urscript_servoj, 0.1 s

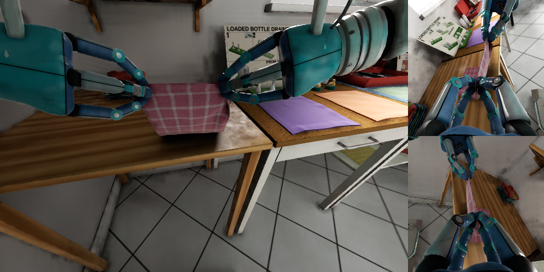R joints 15 42 -23 140 -125 54 -81, 372 -100 930, 45 80 -40, 82 -54 -16, 2, tips 0 -8 125, 8 0 127, 0 7 127, -8 0 126. L joints 14 13 -22 137 41 -75 90, 379 34 927, 46 -79 -41, -81 -56 16, 4, tips 0 9 122, 7 0 121, 0 -8 121, -8 0 121. Torso joints 392. Base. Head -11 37. Camera 162 -17 997, 78 -16 -60, -20 -98 0
servoj([0.2628, 0.7403, -0.3954, 2.4495, -2.1781, 0.9476, -1.4172]) # right
rq_move(252) # right
set_thumb([0.000, -0.008, 0.125]) # right
set_index([0.008, 0.000, 0.127]) # right
set_middle([0.000, 0.007, 0.127]) # right
set_ring([-0.008, 0.000, 0.126]) # right
servoj([0.2441, 0.2315, -0.3833, 2.3877, 0.7097, -1.3013, 1.5658]) # left
rq_move(246) # left
set_thumb([0.000, 0.009, 0.122]) # left
set_index([0.007, 0.000, 0.121]) # left
set_middle([0.000, -0.008, 0.121]) # left
set_ring([-0.008, 0.000, 0.121]) # left
set_torso([0.392])
set_base([0.000, 0.000, 0.0000])
set_head([-0.1997, 0.6489])

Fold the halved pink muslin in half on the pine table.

servoj([0.2682, 0.7397, -0.3926, 2.4422, -2.1683, 0.9534, -1.4066]) # right
rq_move(255) # right
set_thumb([0.000, 0.009, 0.114]) # right
set_index([-0.020, 0.000, 0.109]) # right
set_middle([0.000, -0.020, 0.108]) # right
set_ring([0.018, 0.000, 0.107]) # right
servoj([0.2492, 0.2277, -0.3761, 2.3797, 0.7177, -1.3096, 1.5778]) # left
rq_move(255) # left
set_thumb([0.000, 0.000, 0.116]) # left
set_index([-0.007, 0.000, 0.112]) # left
set_middle([0.000, 0.007, 0.112]) # left
set_ring([0.007, 0.000, 0.112]) # left
